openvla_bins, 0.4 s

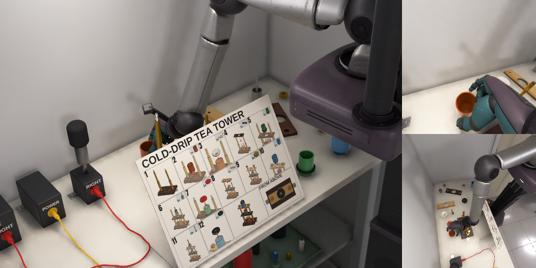R -145 36 1830, -49 70 52, 2 -59 81, 46, tips 15 5 125, 15 89 125, 6 44 74, -10 40 66, -21 39 60. Base. Camera 1170, -5 -81 -59

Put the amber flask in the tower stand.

128 128 128 128 128 128 116 128 133 128 128 124 128 128 128 128 128 128 128 128 128 128 128 128 128
